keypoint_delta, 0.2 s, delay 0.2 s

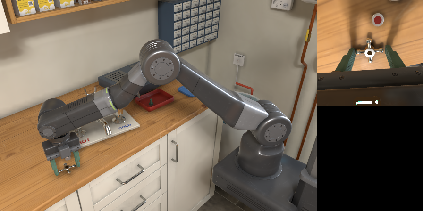R -330 692 731, 0 100 0, 85 0 53, 65. Camera 708, -1 52 85, 100 2 0

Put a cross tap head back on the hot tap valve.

R500500501514500507485501489
